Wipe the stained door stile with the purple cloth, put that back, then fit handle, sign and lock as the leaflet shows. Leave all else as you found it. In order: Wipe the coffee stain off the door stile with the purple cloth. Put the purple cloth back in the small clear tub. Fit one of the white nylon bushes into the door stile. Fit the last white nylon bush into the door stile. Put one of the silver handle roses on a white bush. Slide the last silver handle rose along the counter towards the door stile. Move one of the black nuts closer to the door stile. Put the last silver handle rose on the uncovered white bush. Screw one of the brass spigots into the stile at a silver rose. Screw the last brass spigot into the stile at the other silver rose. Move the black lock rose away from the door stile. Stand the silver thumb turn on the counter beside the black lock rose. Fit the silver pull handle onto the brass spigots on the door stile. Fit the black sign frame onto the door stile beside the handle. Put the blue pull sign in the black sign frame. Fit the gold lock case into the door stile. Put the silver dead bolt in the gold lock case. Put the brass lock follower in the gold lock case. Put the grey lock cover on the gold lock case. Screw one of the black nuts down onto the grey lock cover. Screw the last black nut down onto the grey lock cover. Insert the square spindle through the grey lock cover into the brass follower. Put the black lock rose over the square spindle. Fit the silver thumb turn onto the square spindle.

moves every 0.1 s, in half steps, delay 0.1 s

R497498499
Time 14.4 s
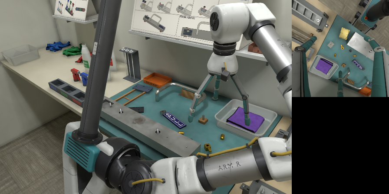C531 R550609402500600500426500567175t500404700i583548700m417548700e572577326

R497496499
R495488498e500498496
R495480498e497488495
R494470497501500497500e493478492
R494462497e491470491
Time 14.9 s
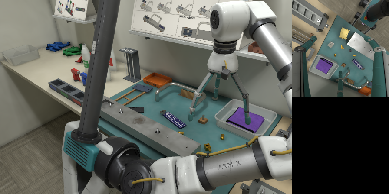C531 R550607401500600500426500567175t500404700i583548700m417548700e571575326

R495454498e491464491
R495446498e489456492
R495436498502500499500e486450492
R495432498e487450493
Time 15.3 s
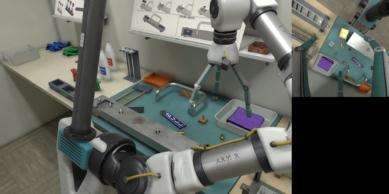C531 R549600401501600500426500567175t500404700i583548700m417548700e569570325

R496436500e488450495
R498436501e486448496
R497442499e487450493
R497444499e486450492
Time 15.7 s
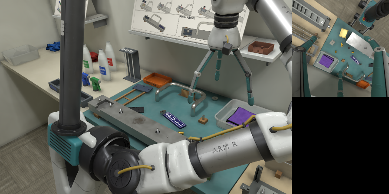C531 R549589401501600501426500567175t500404700i583548700m417548700e567560325

R496448500e489452492
R496442500e487450493
R496444500e488452495
R496448500e489454492
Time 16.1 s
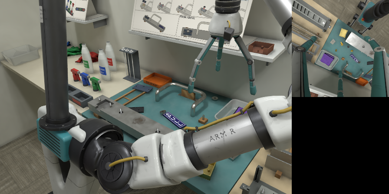C531 R549580401501600501426500567175t500404700i583548700m417548700e564551324

R498448501e490454494
R498448501e489452492
R498446501e490452494
R496444502e490450494
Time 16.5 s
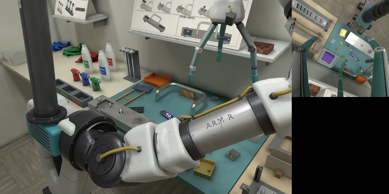C531 R549571401501600501426500567175t500404700i583548700m417548700e562540323

R496444502e490448494
R496440500e490446494
R497440499e490446494
R498442501e490446494
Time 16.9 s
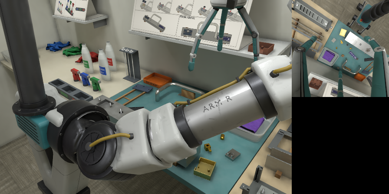C531 R549563401501600501426500567175t500404700i583548700m417548700e560533323

R498442501500500500500e491446496
R496440502e491446496
R496442502e492448498
R496444502e494450497
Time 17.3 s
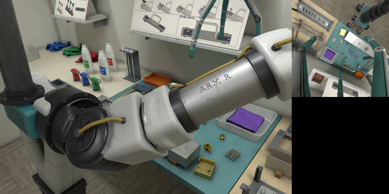C531 R549552401501600501425500567175t500404700i583548700m417548700e558521323

R498446501e494450497
R498446501500500500500e494450497
R498448501e495452496
R498446501e495450496
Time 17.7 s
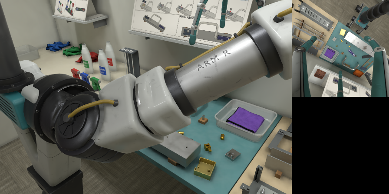C531 R549544401500600501426500567175t500404700i583548700m417548700e556513323

R498446501e496450497
R496446502e496450497
R496446502e496450497
R496444502e496450497
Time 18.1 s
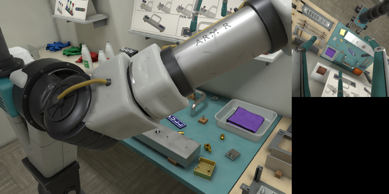C531 R550535401500600501425500567175t500404700i583548700m417548700e555504323

R496448500e498452496
R497448499e498452496
R498450501e500454496
R498448501500500500500e499452498
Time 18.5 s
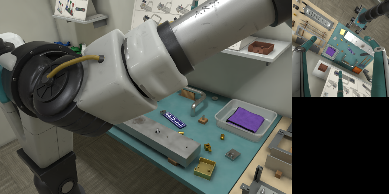C531 R550528401500600501425500567175t500404700i583548700m417548700e555498323

R496448502e499452498
R496448500e501454497
R496452500e503454496
R497458499e503458494
